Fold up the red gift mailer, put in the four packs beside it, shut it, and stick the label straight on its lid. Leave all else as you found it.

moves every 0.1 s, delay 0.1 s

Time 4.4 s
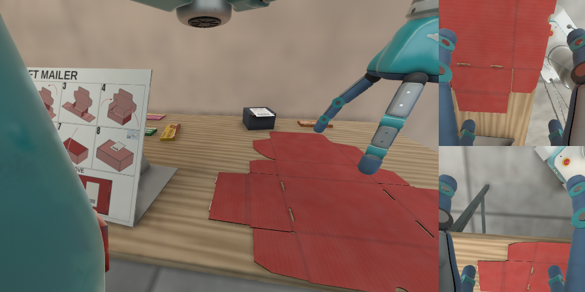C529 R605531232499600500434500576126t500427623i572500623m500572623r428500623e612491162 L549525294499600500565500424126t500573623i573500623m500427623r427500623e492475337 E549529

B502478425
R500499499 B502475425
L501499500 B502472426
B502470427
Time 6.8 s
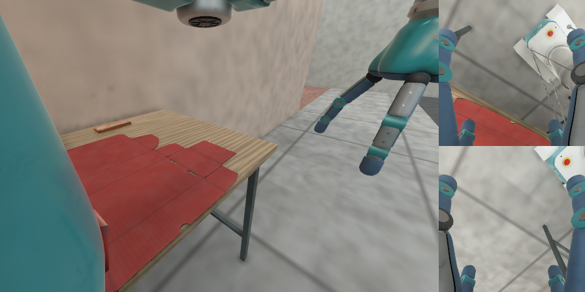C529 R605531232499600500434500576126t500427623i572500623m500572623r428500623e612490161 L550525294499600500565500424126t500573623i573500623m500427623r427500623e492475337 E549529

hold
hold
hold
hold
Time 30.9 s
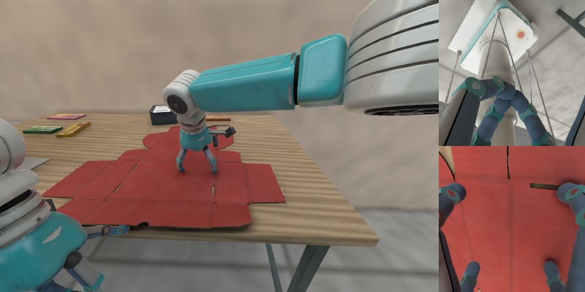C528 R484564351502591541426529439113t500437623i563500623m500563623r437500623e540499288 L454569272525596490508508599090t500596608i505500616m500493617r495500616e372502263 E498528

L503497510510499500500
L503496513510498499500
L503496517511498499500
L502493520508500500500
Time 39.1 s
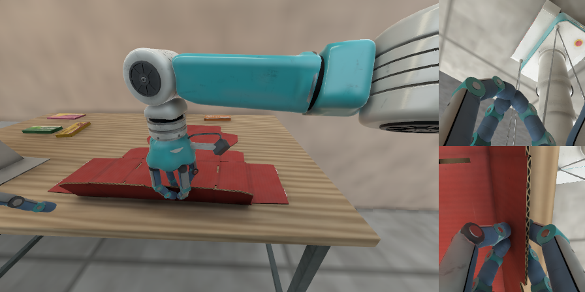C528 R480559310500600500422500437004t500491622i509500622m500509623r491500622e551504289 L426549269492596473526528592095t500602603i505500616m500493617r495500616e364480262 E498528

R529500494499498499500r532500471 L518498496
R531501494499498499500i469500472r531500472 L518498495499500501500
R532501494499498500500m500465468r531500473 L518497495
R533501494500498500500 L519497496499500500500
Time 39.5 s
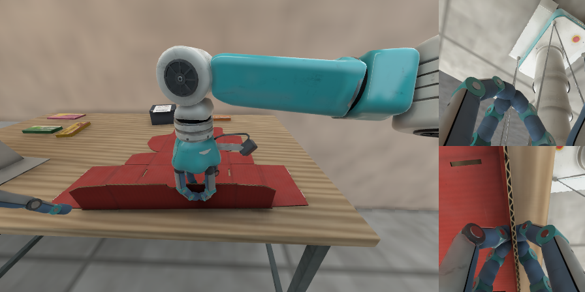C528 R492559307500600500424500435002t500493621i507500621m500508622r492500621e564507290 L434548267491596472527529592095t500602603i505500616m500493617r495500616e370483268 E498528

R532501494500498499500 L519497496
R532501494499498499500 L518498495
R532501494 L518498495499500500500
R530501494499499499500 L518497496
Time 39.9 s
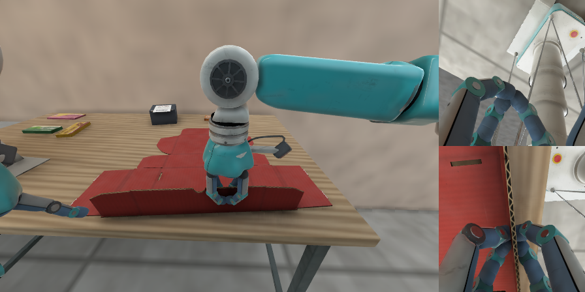C528 R505559305499600500427500432002t500493621i507500621m500508622r493500621e578508288 L442548265492596472527530592095t500602603i505500616m500493617r495500616e376486274 E498528

R527501495499498499500 L518497496499501500500
R525501495 L518498496
R522501496500499500500 L517498496
R515501497i470500474m500465467r530500474 L511498497
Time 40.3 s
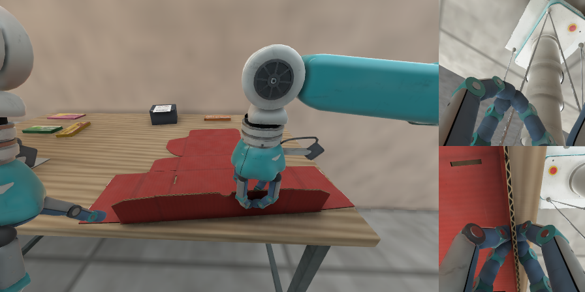C528 R516559303500600500428500430002t500493621i507500621m500508622r493500621e588508286 L450547264491595470528531591095t500602603i505500616m500493617r495500616e383489279 E498528

hold
hold
hold
hold
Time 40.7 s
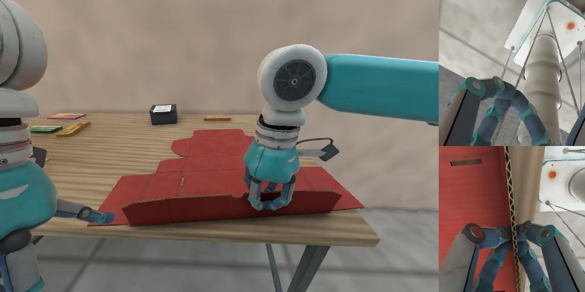C528 R519559302500600501429500430001t500493621i507500621m500508622r493500621e589508286 L451547263491595470528531591095t500602603i505500616m500493617r495500616e384489280 E498528

hold
Rm500464466 L500498499
hold
L500498499500500501500
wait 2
R499501503499503500500
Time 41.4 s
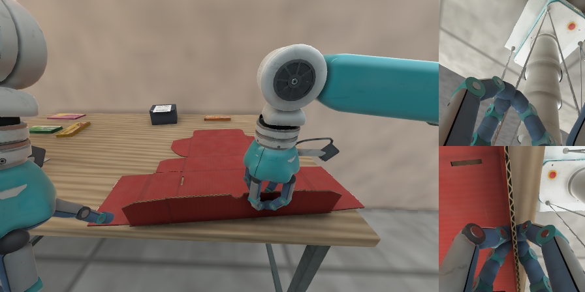C528 R519559302499600501429500430001t500493621i507500621m500508622r493500621e589508286 L451546263490595470527531591095t500602603i505500616m500493617r495500616e384489280 E498528

R499501507499505500500
R500501509500506499500
R500501510500507499500
Rm501464465r529500475
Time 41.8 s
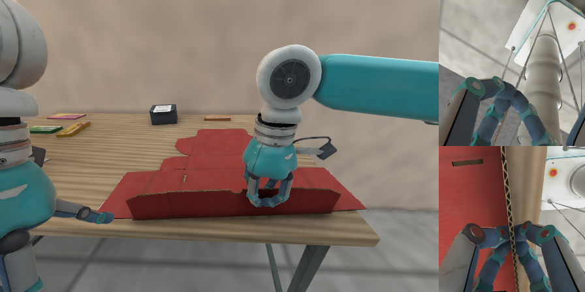C528 R519559305500600500424500435002t500493621i507500621m500508622r493500621e588507286 L451547263490595470527531591095t500602603i505500616m500493617r495500616e384489280 E498528

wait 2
Rt500518487i476500482m501470475r524500482
Rt500506496i491500495m500488493r509500495
Rt500499500i501500500m500501500r499500500
Rt500498500i502500500m500502500r498500500
Rt500497500i503500500m500503500r497500500
Rt500496500i503500500m500503500r496500500
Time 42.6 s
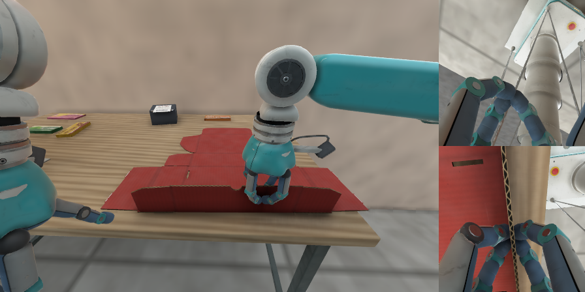C528 R519559306500600500423500437006t500491621i509500621m500510623r491500621e588507286 L451546263491595470527531591095t500602603i505500616m500493617r495500616e384489280 E498528

Rt500485501i514500501m500515500r485500501
Rt500475501i525500501m500526499r478500502
R499498500t500471501i529500501m500537497r472500502
Rt500472501i530500501m500533499r470500501
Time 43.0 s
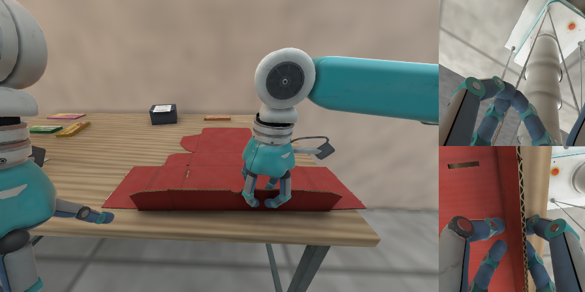C528 R519560306500600500422500437052t500467623i530500623m500532622r472500623e588508286 L451546263490595470527531591095t500602603i505500616m500493617r495500616e384489280 E498528

Rt500474500i529500500m500527500r470500500
Rt500479500i525500500m500520501r474500499
Rt500486500m500512501
hold
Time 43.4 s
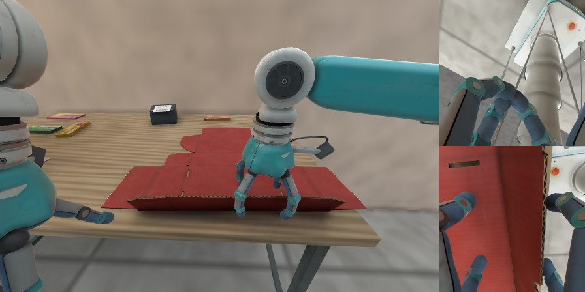C528 R519559306500600500422500437105t500441623i558500624m500560623r443500624e588508286 L451546263490595470527531591095t500602603i505500616m500493617r495500616e384489280 E498528

Rr496500500
hold
Ri501500500
hold
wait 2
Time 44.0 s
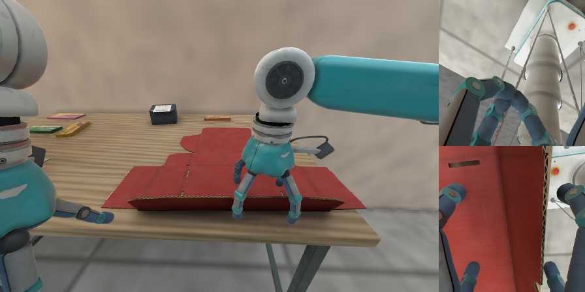C528 R519559306500600500422500437113t500437623i563500623m500563623r437500623e588507286 L451546263490595470527531591095t500602603i505500616m500493617r495500616e384489280 E498528

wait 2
R500495499
R500476498
R499459500
R496464516502499500500
R494478536504497500500
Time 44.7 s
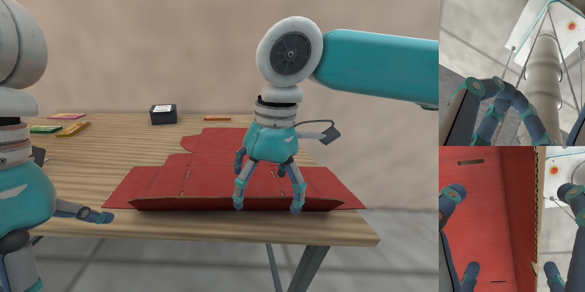C528 R518548307500600501423500437113t500437623i563500623m500563623r437500623e587501289 L451546263490595470527531591095t500602603i505500616m500493617r495500616e384489280 E498528

R492489548505497500500
R492495551505497500500
R492497550505496500500 L500499499
R492498549506496500500
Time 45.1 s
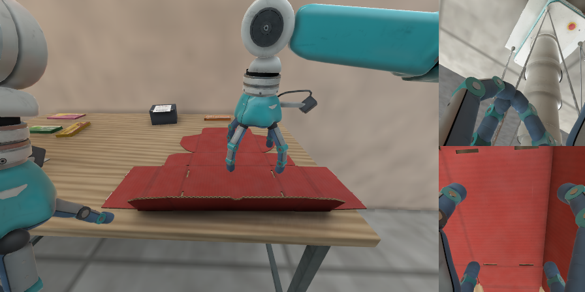C528 R515545328500600507426505433113t500437623i563500623m500563623r437500623e579495293 L451546263490595470527531591095t500602603i505500616m500493617r495500616e384489280 E498528

R493508544506497500500
R495522535504498500500
R497537519503499500500
R499544505
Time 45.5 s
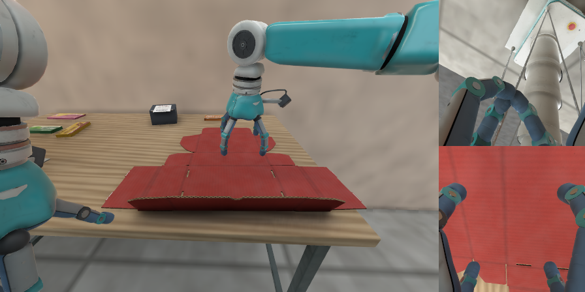C528 R513554346500599513428509431113t500437623i563500623m500563623r437500623e569496294 L451547263490595470527531591095t500602603i505500616m500493617r495500616e384489280 E498528

R501530499
R501510499
hold
hold
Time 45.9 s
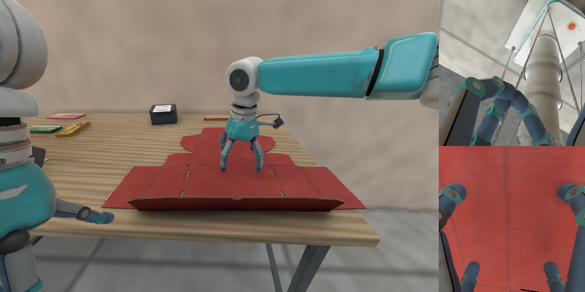C528 R513562346500599514428510431113t500437623i563500623m500563623r437500623e568500292 L451547263491595470527531591095t500602603i505500616m500493617r495500616e384489280 E498528

hold
hold
R500504499 L502513506498502500500
R500510500 L505526513497504501500
R499518500 L506532516497504501500
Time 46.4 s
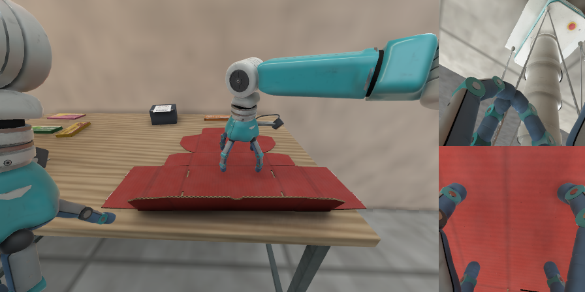C528 R513563346500599514428510431113t500437623i563500623m500563623r437500623e568501292 L452551265490594469529533590095t500602603i505500616m500493617r495500616e386492280 E498528

R500521500 L505529517497504501500e513513504
R500514499 L500518520498504500500e509504504
L496505525500505500500
L492499529501507500500
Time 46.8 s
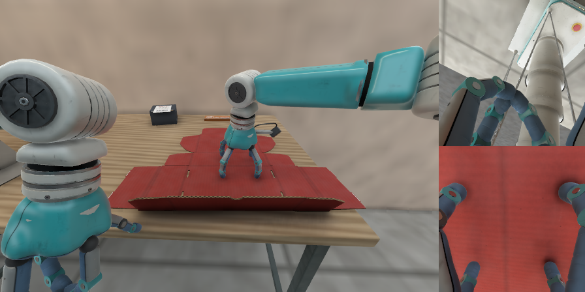C528 R512568347500599513429509430113t500437623i564500622m500563623r437500623e565502292 L453561273487593466534537587095t500602603i505500616m500493617r495500616e390495282 E498528

R501511498 L490498529501509500500
Ri498500501 L489498530500512500500
Rm500500501 L489497531500514500500
L491496532501515500500
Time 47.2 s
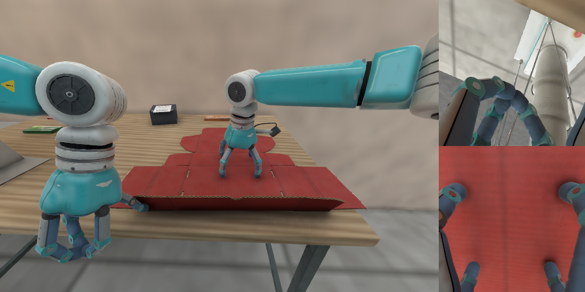C528 R512568346500599512429508430113t500437623i564500622m500563623r437500623e565502292 L449561286482593469547536580095t500602603i505500616m500493617r495500616e392492284 E498528

L493495533501515500500
Ri497500502 L496494532501517500500
L498493529501518500500
Rm500500501 L501491520501519499500
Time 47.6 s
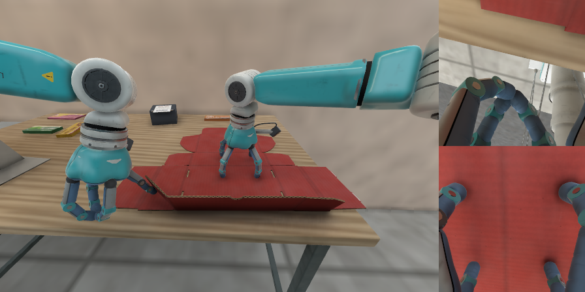C528 R512568346500599512429508430113t500437623i564500622m500563623r437500623e565502292 L446559300475593475565536567095t500601604i505500616m500493617r495500616e396488287 E498528

L505490510501519499500
L508490510500519500500
Ri496500502m500500501 L510491515500519500500
L513495518501519499500
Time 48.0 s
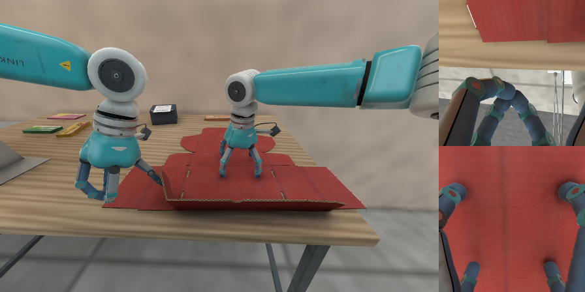C528 R512568346500599512429508430113t500437623i564500623m500563623r437500623e565502292 L448555306469594483582535546095t500601604i505500616m500493617r495500616e401485290 E498528

L516499517501519499500
L518504514500518499500
L518508511500517500500
L517511507500517500500
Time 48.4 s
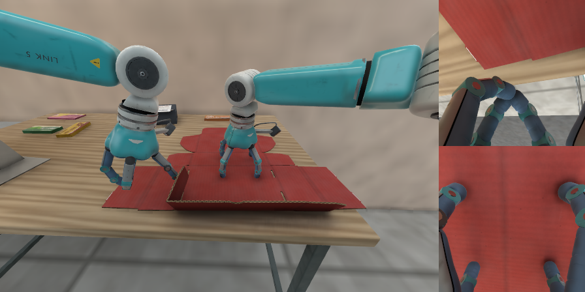C528 R512567346500599511429508430113t500437623i564500623m500563623r437500623e565502292 L455556313467594492591534522095t500601603i505500616m500493617r495500616e409485292 E498528

L516511504500516499500
Ri495500502 L510507502501510499500
Ri495500501 L502502500501503500500
L493497498500493500500
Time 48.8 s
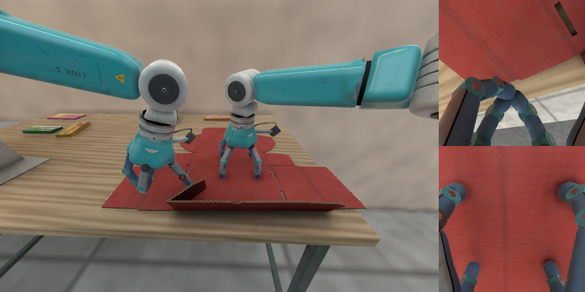C528 R512567346500599511429508430113t500437623i564500623m500563623r437500623e565502292 L460560314467594499594533505095t500602603i505500616m500493617r495500616e413487293 E498528

L485494497499486501500
L482492495500483501500
L483490492500482500500
Ri494500502 L484486489500482500500
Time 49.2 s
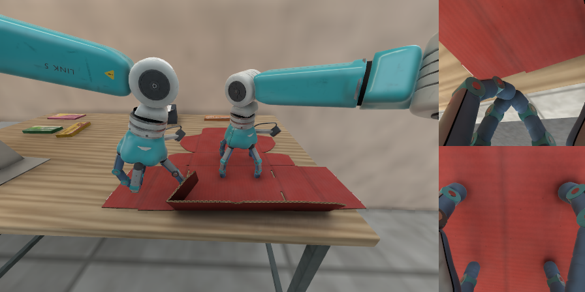C528 R512567346500599511429508430113t500437623i564500623m500563623r437500623e565502292 L454558312467594492591534524095t500602603i505500616m500493617r495500616e406486291 E498528

L484483487499483501500
L485482486499483501500
L487483487499484500500
L492489492500490500500
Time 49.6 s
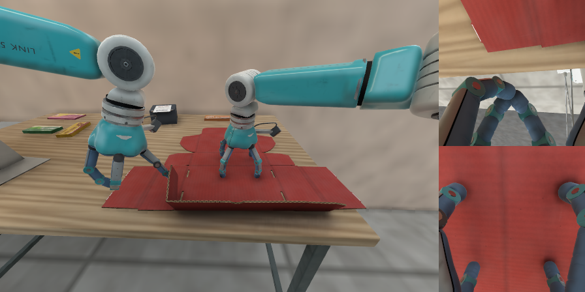C528 R512567346500599511429508430113t500437623i564500623m500563623r437500623e565502292 L448551307470594483582535546096t500602602i505500616m500493617r495500616e398482289 E498528

hold
L500499500
Ri493500502
hold
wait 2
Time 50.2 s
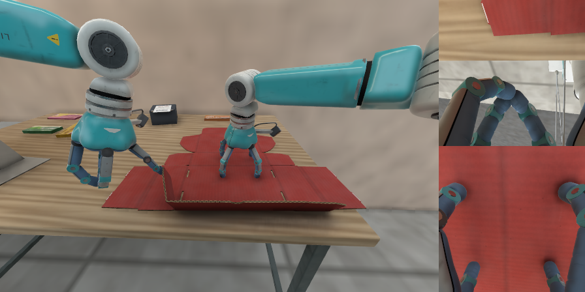C528 R512567346500599511429508431113t500437623i564500623m500563623r437500623e565502292 L446549305470594482579535551096t500602602i505500616m500493617r495500616e397482289 E498528

L500500501
Rm500501500
hold
Ri492500502
hold
L492495505499500501500
L478488514497501504500
L472486524497505505500
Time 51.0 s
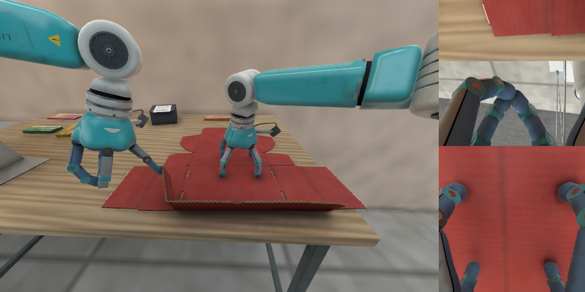C528 R512568346500599511428508431113t500437623i564500623m500564623r437500623e565502292 L444548307469593481579536550096t500602602i505500616m500493617r495500616e396480288 E498528

L477490530498513504500
Rm500500501 L483495534499518503500
Rm500500501 L487498537499519503500
Ri491500502m500500501 L489500540499519503500
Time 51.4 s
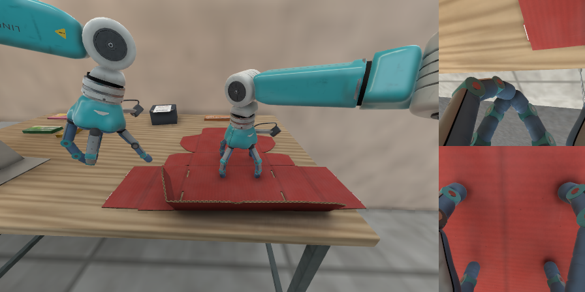C528 R513568346500599512428508431113t500437623i564500623m500564623r437500623e565502292 L434545320460591485584542533096t500602602i505500616m500493617r495500616e398477290 E498528

Rm500500501 L491501540499520503500
Rm500499500 L492506543501518503500
Rm500500499 L493513547505513504500
Ri491500503m500500499 L493519550507510505500
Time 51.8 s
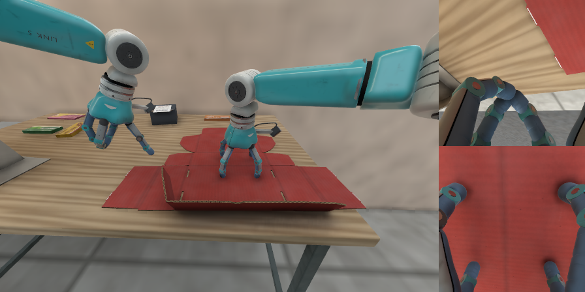C528 R513568346500599512428508431113t500437623i564500623m500563623r437500623e565502292 L431547339454589496588546510096t500602602i505500616m500493617r495500616e408479293 E498528

Ri491500503m500500501 L495523550507509506500
Rm500500501 L497522538506507504500
L500518517505504502500
L502516504504502501500
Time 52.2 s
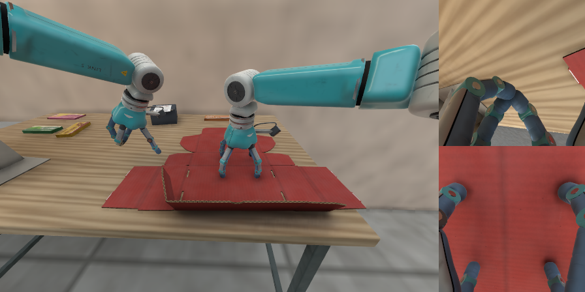C528 R512567346500599511428508431113t500437623i564500623m500564623r437500623e565502292 L429556357448585509586551505096t500602602i505500616m500493617r495500616e421486294 E498528

L503516499504501500500
Ri490500502 L503512499503500500500
L501506499
Rm500499501 L501501500
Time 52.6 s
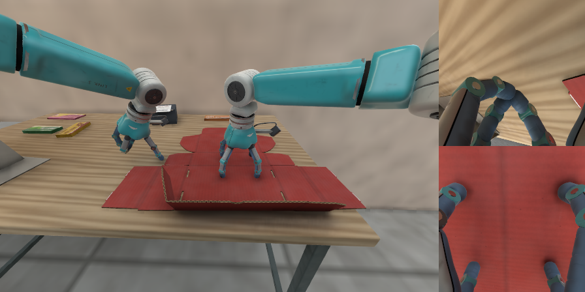C528 R513568346501599511428508431113t500437623i564500623m500564623r437500623e565502292 L430562357448584514586551506096t500602602i505500616m500493617r495500616e421488294 E498528

hold
hold
L501503499
L502505499501500500500
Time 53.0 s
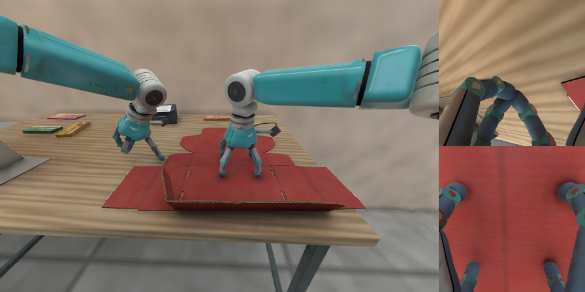C528 R512568346500599512428508431113t500437623i564500623m500564623r437500623e565502292 L430562357449585514586551507096t500602602i505500616m500493617r495500616e421489294 E498528

hold
hold
hold
L508504499501500502500
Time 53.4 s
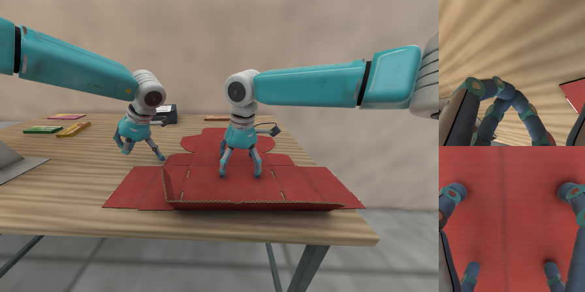C528 R513568346500599512428508431113t500437623i564500623m500564623r437500623e565502292 L430563357450585515586550507095t500602603i505500616m500493617r495500616e420489294 E498528

Rm500499502 L514506498502500501500
L510511500499502494500
Ri489500503 L503518502496503487500
Rm500499501 L500522503496503484500
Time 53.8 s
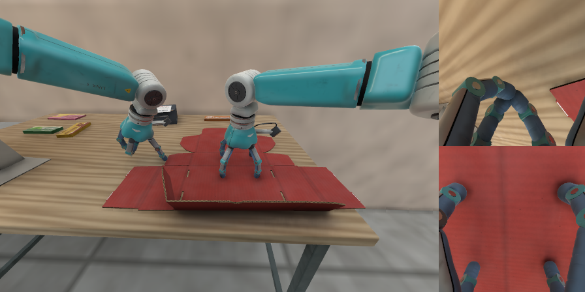C528 R513567347500599512428508431113t500437623i564500623m500563624r437500623e565502292 L432566358463592515593537505091t500597607i505500616m500493617r495500616e418489293 E498528

L502521502498503484500
Ri490500502m500499500 L504515501498503488500
L507508501497502491500t500505495
L509502501497502492500
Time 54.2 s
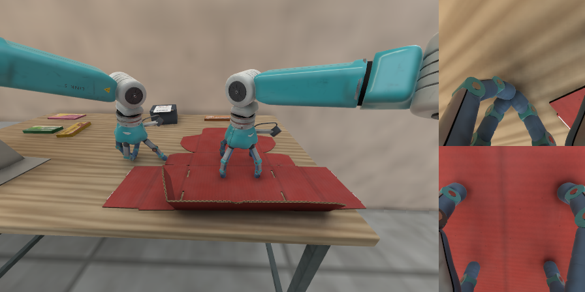C528 R513567346500599511429508430113t500437623i564500623m500563624r437500623e565502292 L432570358481597513598519502089t500595609i505500616m500493617r495500616e412492291 E498528

L509497501498502492500
Ri489500502 L508496500499502494500t500507493
hold
hold
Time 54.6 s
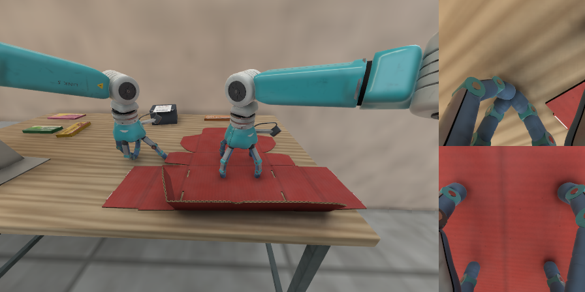C528 R513567346500599511429508430113t500437623i564500623m500563623r437500623e565502292 L433569358489599511599511501085t500591612i505500616m500493617r495500616e410492291 E498528

Lt500510491
L506499500499501499500
L508497500499502494500
Rm500499500 L511494501499502489500
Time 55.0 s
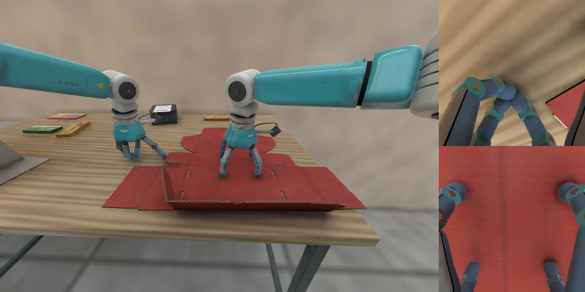C528 R513568346500599511429508430113t500437623i564500623m500563623r437500623e565502292 L433569359492599511600508500085t500591612i505500616m500493617r495500616e409492291 E498528

L518493501499502487500t500510491
L525494500499502490500
L522490500499501497500
Rm500499501 L521486500499500503500
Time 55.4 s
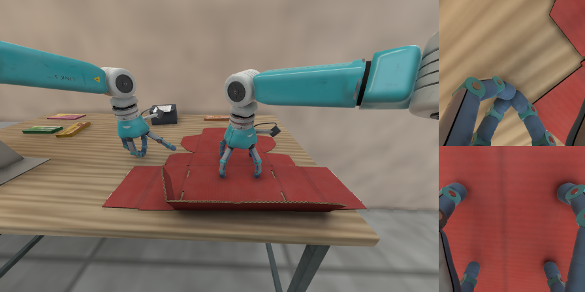C528 R513568346501599511429508431113t500437623i563500623m500563623r437500623e565502292 L442566358505599509600495498094t500601604i505500616m500493617r495500616e410492291 E498528

L523485500499499507500
L524487500500499508500
L523492500502499508500
L523496499503499508500
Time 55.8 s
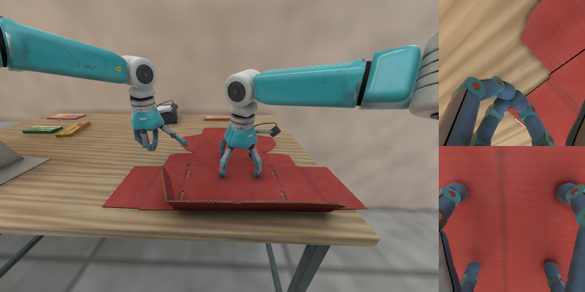C528 R512568346500599511428508431113t500437623i563500623m500563623r437500623e565502292 L451561358494599510600506499095t500601604i505500616m500493617r495500616e418488293 E498528

L523501499504499507500
L521505500505499506500
L517510500506499506500
L515513499507499506500
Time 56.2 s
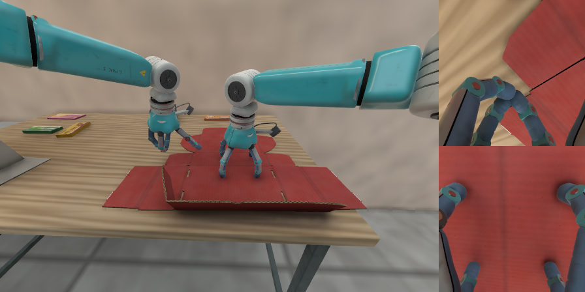C528 R513568346500599511428508431113t500437623i563500623m500563623r437500623e565502292 L460563358484597517599516502095t500601604i505500616m500493617r495500616e427489294 E498528

L514516498507499505500
Ri490500503 L511516498507499505500
Rm500499502 L506510500
L501501500
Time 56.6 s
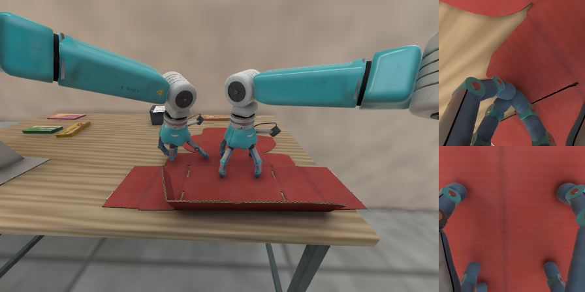C528 R512568346500599511429508431113t500437623i563500623m500563623r437500623e565502292 L465569357477594526597522505095t500601603i505500616m500493617r495500616e432492293 E498528

L495487501496501497500t500500499
Rm500499501 L491476502492502494500
Ri491500502 L486472503490502493500t500501499
L482474502490501493500
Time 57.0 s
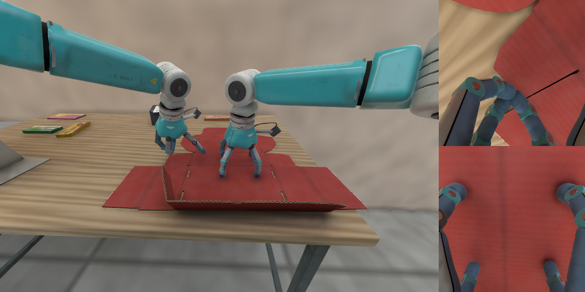C528 R513567346500599511429508430113t500437623i563500624m500563624r437500623e565502292 L461561358484597517599516501091t500598606i505500616m500493617r495500616e427487294 E498528

Rm500499500 L477476502491501493500
L476480501493501493500
L484488501496500496500
hold
